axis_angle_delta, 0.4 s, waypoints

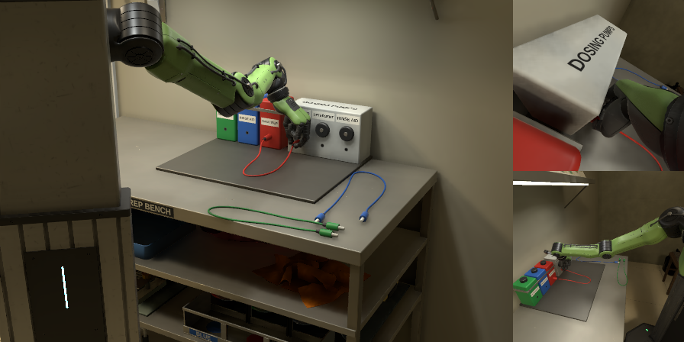R 486 -598 57, 18 4 -98, -65 -75 -15, 7, tips 14 36 123, 24 60 126, 6 56 125, -10 41 59. Base. Camera -1318 -168 654, 92 -16 -35, -17 -98 0

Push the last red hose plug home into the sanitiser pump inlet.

position: 1.0 -0.2 0.6; rotation: -0.22 -0.91 0.36 1.5; gripper: 0.0; thumb: 0.9 4.5 -2.8; index: -0.6 -2.6 -1.2; middle: -0.2 -2.5 -1.5; ring: 0.0 0.1 -0.3
